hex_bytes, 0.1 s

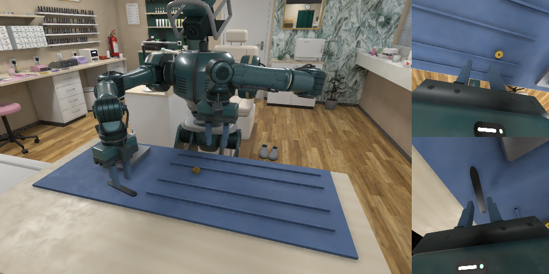R -240 396 554, 0 100 0, 52 0 85, 30. L 34 314 630, 0 100 0, -96 0 28, 37. Base. Camera 442, 0 43 90, 100 0 0

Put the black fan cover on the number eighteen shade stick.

7FF80183280580D804BA3800800800800800800A9E800800800
